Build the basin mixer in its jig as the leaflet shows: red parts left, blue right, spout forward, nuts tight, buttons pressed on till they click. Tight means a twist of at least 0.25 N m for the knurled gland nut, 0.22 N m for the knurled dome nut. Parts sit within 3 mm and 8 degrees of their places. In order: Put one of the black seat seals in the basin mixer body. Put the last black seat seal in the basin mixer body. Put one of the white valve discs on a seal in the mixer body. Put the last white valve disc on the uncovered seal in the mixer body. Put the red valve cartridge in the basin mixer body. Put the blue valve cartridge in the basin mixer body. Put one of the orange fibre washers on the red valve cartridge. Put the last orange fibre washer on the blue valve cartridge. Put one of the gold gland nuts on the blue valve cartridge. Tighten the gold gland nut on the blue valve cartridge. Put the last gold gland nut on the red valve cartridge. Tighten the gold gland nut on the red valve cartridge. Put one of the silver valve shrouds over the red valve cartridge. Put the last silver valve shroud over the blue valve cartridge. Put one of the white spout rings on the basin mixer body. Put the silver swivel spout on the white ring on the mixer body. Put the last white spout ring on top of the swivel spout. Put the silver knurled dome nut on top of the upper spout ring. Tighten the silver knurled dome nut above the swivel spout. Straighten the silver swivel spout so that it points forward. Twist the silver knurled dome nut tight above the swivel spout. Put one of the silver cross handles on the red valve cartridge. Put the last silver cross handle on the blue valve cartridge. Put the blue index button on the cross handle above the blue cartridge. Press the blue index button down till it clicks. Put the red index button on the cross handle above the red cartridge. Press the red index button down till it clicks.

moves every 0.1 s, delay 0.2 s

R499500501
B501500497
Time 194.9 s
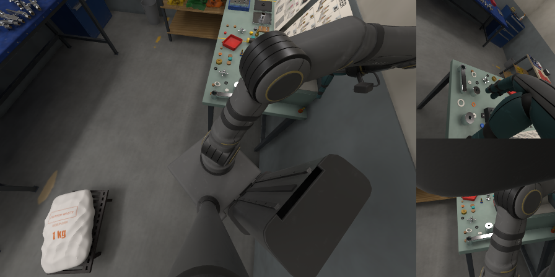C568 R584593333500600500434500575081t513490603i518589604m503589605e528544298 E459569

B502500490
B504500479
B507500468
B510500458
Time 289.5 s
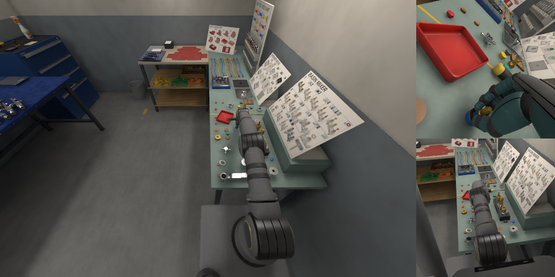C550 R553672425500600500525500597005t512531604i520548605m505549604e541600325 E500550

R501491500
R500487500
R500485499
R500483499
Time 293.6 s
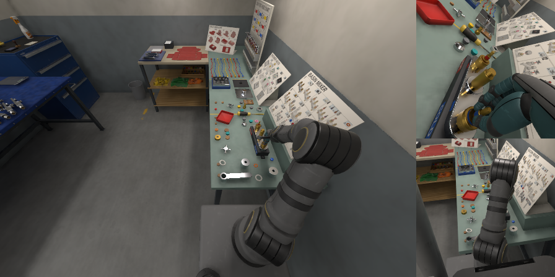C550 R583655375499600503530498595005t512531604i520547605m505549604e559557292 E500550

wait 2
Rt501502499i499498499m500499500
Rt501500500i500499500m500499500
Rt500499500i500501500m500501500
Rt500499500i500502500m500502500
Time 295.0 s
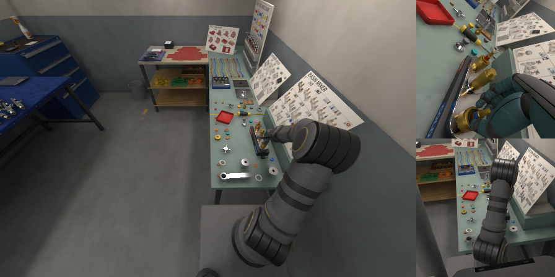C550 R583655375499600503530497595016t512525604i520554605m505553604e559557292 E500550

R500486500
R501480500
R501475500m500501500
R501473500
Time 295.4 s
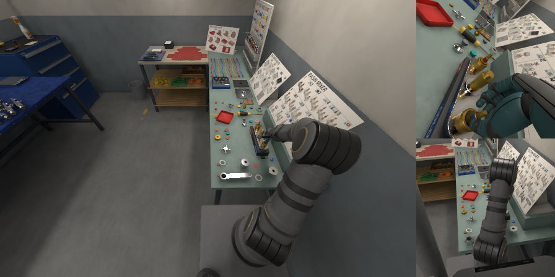C550 R583651375499600503530497595017t513525604i520554605m505554605e558555291 E500550

R500478500
R500486500
hold
hold
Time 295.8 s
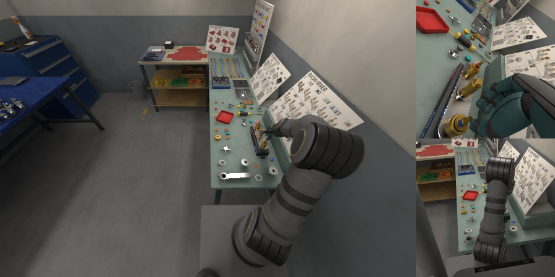C550 R583644375499600503530497595017t513525604i520554605m505555605e555553288 E500550

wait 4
R500501501
hold
hold
hold
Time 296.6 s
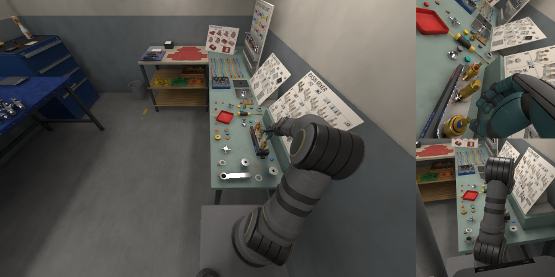C550 R583643375499600503530497595017t513525604i520554605m505555605e555553288 E500550

Rm500500501
Rt500496501i500505501m500497499
Rt500485502i498517502m499487488
Rt500474501i497526501m499483474
Rt500473499i494527498m500485467
Rt500478497i495518496m501494474
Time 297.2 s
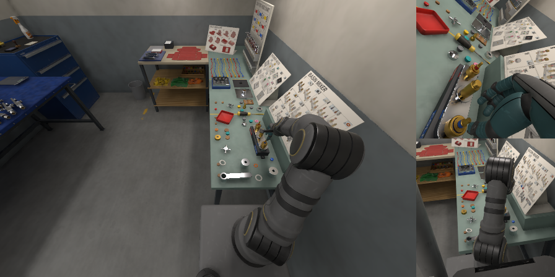C550 R583643375499600503530497595039t513506606i518576607m504539585e555553288 E500550

Ri496509497m501500484
Rm501501492
hold
hold
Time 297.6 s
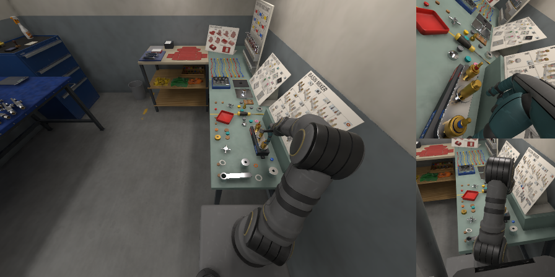C550 R583643375499600503530497595059t512490603i513587605m505537563e555553288 E500550

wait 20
R494497504500499500500t500508501i499495501
R485496510t500512497i499489494
R471498520500498500500t500515491i500489491
R460502528499497500500t500513487i501492488
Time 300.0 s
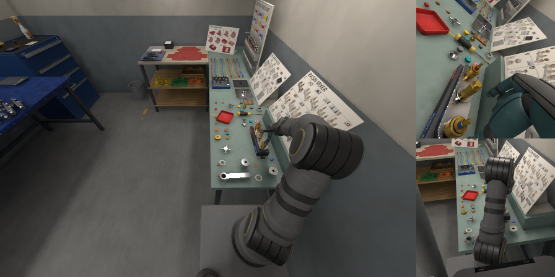C550 R581643376499600503529497596049t513497604i512580606m505537563e554553288 E500550

R451507533499497500500t500510490i501492490
R447510536499497499500t501510494i501490494
R445512537500497499500t500501499i500499499
R444513538500497499500t501510498i501491497m500500498
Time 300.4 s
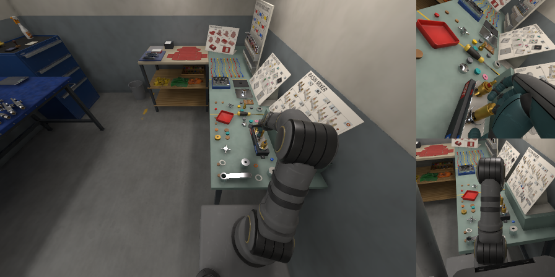C550 R567645386499600502526499596027t513512591i513566592m505537563e546556295 E500550

R445515537500497500500t500503499i500499499m499500500
R445516537500497500500t500506498i501493497m500500499
R446517537500497500500t500497500i500501501m500500501
R445518537500496500500t500499500i500497500
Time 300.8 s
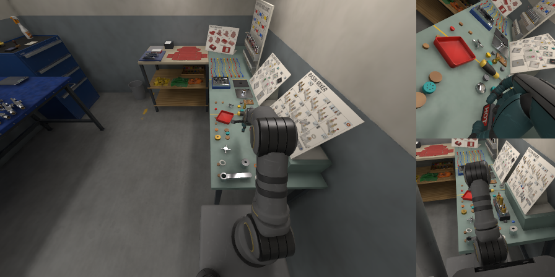C550 R549649398500600501523499597019t514518590i514562590m505537562e536563304 E500550

R446519536500496500500t501504499i501494499m500500498
R447520535500496500500t500500501i500501500m500500501
R450521533500497500500t500499501i499504501m500500501
R455521530500497500500m500500501
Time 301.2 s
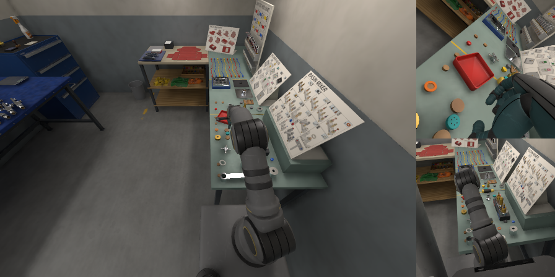C550 R531655410500600500519500598015t514519590i514557590m505537561e527574313 E500550

R465520523
R476517516t500499500
R487511509
hold
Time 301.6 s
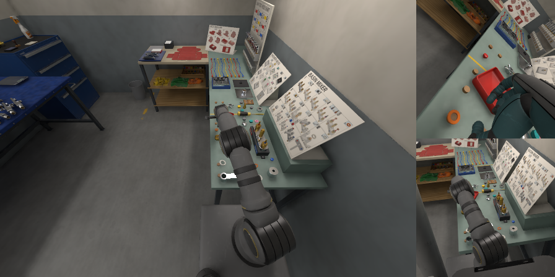C550 R517662418500600500516500599020t514517591i514562591m505537562e522588319 E500550

hold
hold
hold
hold
hold
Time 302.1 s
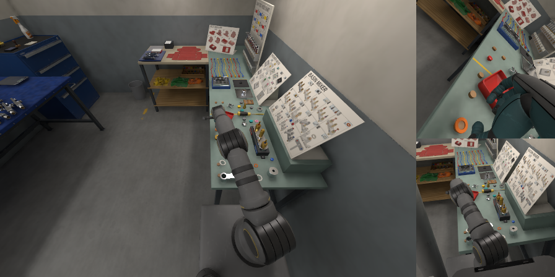C550 R516664420500600500516500599020t514517591i514562591m505537562e522590320 E500550

R502499500
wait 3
R501509499
R500520498
R500531498
